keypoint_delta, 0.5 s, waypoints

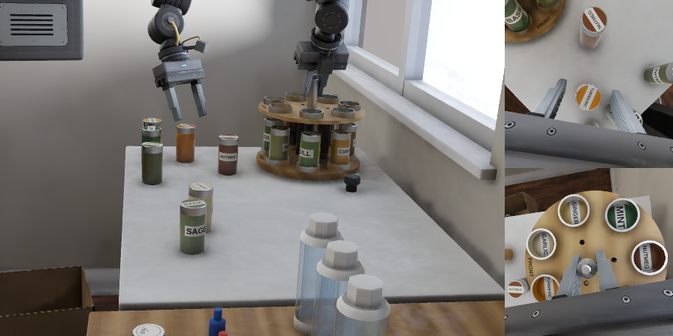R 155 333 1672, -11 90 42, 97 0 24, 21. L -124 398 1663, 31 90 -31, -71 0 -71, 64. Camera 514, 2 30 95, 100 -5 0

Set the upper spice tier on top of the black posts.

R502500504519500505478499495 L495501499499500500500500498
